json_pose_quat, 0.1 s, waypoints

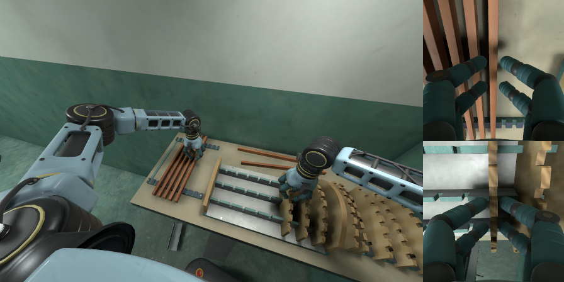R 461 -133 123, -1 -3 -100, 13 -99 3, 13, tips 19 -14 130, 19 15 131, -19 15 131, -19 -15 131. L 517 302 59, 0 -1 -100, 13 -99 1, 15, tips 19 15 131, 19 -16 131, -19 -16 131, -19 16 131. Base. Camera 129 34 621, 65 29 -70, 41 -91 0
{"right": {"position": [0.461, -0.133, 0.123], "rotation": [0.016, 0.998, 0.067, -0.004], "gripper": 0.013, "thumb": [0.019, -0.014, 0.130], "index": [0.019, 0.015, 0.131], "middle": [-0.019, 0.015, 0.131], "ring": [-0.019, -0.015, 0.131]}, "left": {"position": [0.517, 0.302, 0.059], "rotation": [0.003, 0.998, 0.064, -0.001], "gripper": 0.015, "thumb": [0.019, 0.015, 0.131], "index": [0.019, -0.016, 0.131], "middle": [-0.019, -0.016, 0.131], "ring": [-0.019, 0.016, 0.131]}, "base": [0.000, 0.000, 0.000]}

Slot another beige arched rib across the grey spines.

{"right": {"position": [0.463, -0.141, 0.158], "rotation": [0.010, 0.998, 0.067, -0.001], "thumb": [0.019, -0.015, 0.131], "ring": [-0.019, -0.014, 0.131]}, "left": {"position": [0.518, 0.302, 0.060], "rotation": [0.003, 0.998, 0.067, 0.002], "gripper": 0.014, "thumb": [0.019, 0.015, 0.130]}}
